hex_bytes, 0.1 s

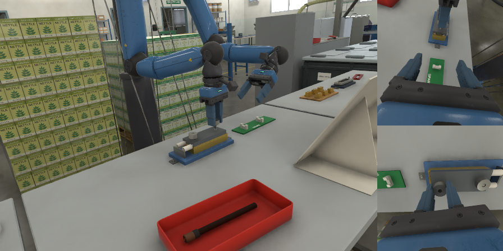R 67 302 829, 0 100 0, -68 0 -73, 29. L 215 262 957, -64 59 -50, -62 0 79, 80. Base. Camera 390, -3 35 94, 100 8 0

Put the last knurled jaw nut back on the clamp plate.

7FD80081E800800800FFF80080080080080080026F800800800
